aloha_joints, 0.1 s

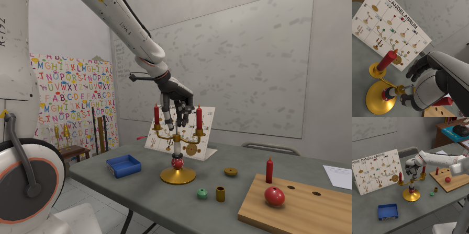R joints -34 0 114 -35 39 19, 544 280 230, 3 -11 -99, 94 34 0, 50, tips 22 31 177, 33 102 178, 9 102 178, -14 57 94, -31 56 85. Torso joints 419. Base. Camera 127 -311 378, 57 81 -16, 81 -58 -3
[-0.595, 0.003, 1.984, -0.610, 0.681, 0.326, 0.37, 0.022, 0.031, 0.177, 0.033, 0.102, 0.178, 0.009, 0.102, 0.178, -0.014, 0.057, 0.094, -0.031, 0.056, 0.085, 0.419, 0.000, 0.000, 0.000]

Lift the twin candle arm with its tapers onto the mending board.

[-0.595, 0.016, 2.012, -0.626, 0.639, 0.369, 0.31, 0.022, 0.036, 0.177, 0.033, 0.099, 0.178, 0.009, 0.099, 0.178, -0.014, 0.057, 0.094, -0.030, 0.056, 0.085, 0.419, 0.000, 0.000, 0.000]
